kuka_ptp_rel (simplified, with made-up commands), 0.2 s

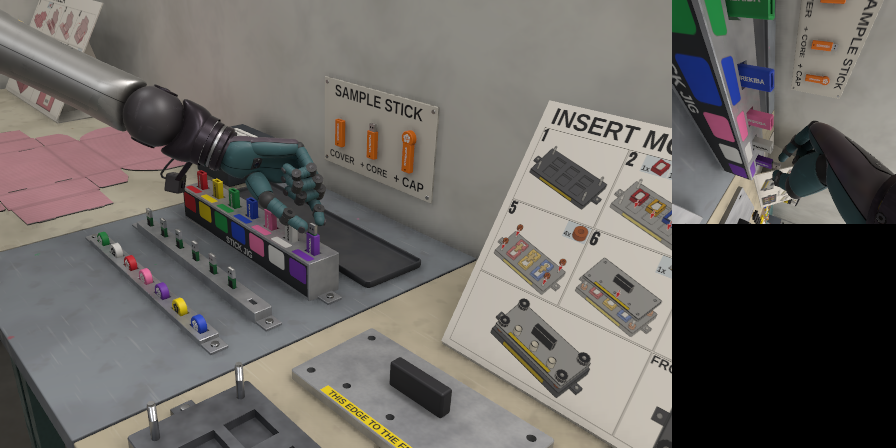R joints -54 89 -66 101 -17 -3 42, 604 -121 98, 4 -85 -53, 100 3 2, 5, tips 15 32 124, 16 62 126, 7 43 74, -10 40 65, -22 40 58. Torso joints 737. Base. Camera 145 -735 447, 58 70 -42, 78 -63 1

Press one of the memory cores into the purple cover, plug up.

PTP_REL {A1 1.76, A2 -5.36, A3 1.12, A4 1.17, A5 -1.32, A6 -1.35, A7 -1.24}
GRIP(4.8)
SET_little({little_x 0.6, little_y -0.6, little_z 1.0})
